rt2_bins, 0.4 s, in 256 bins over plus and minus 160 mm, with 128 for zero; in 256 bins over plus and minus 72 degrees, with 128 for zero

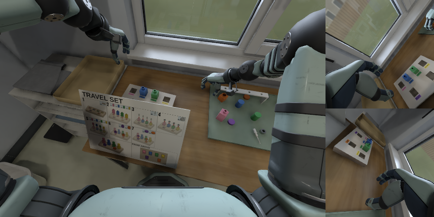R 542 -224 912, 0 1 -100, 71 71 1, 50, tips 13 8 105, 20 70 105, 6 70 106, -9 34 55. L 535 148 1108, 0 0 -100, -96 29 0, 50, tips 13 -8 105, 20 -70 105, 5 -70 105, -8 -33 55. Base. Head 0 57. Camera 125 3 1400, 54 0 -84, 0 -100 0

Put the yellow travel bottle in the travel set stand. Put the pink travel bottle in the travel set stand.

0 128 127 128 128 128 128 97 128 128 128 128 128 128 128 128 128 128 128 128 128 127 128 128 128 128 98 128 128 128 128 128 128 128 128 128 128 128 128 118 87 106 128 128
